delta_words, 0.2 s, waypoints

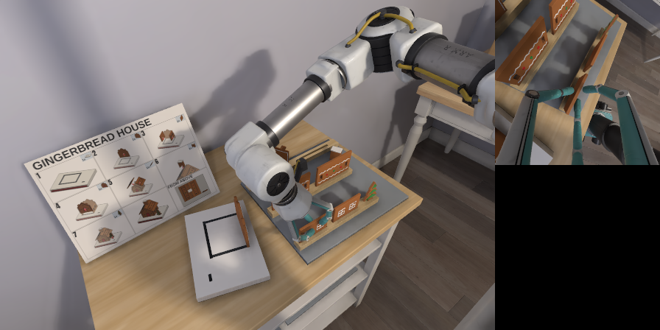R 114 611 420, 39 89 23, 51 0 -86, 21, tips 0 -15 200, 16 9 199, -15 9 200. Base. Camera 691, -6 68 73, 100 9 0

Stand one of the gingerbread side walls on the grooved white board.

R right 3 down 7 away 2 tipaway 0 close 9t500506500i496498500m504497500 B500500500
